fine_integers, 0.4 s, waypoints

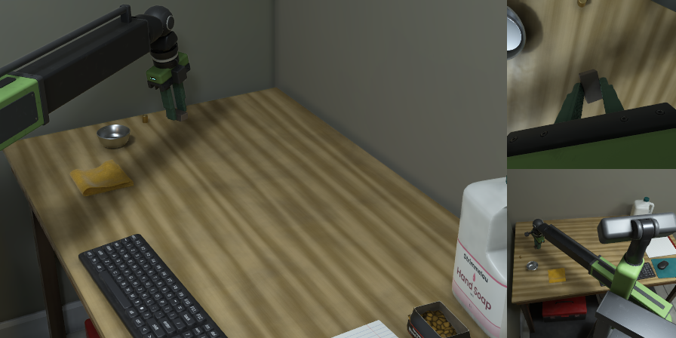R 230 918 79, 5 20 -98, 36 91 21, 30. Camera 887 -944 948, -21 86 -47, 97 23 -1
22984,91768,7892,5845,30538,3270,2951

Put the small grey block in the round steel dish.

13046,87450,7320,11809,29163,1010,2165
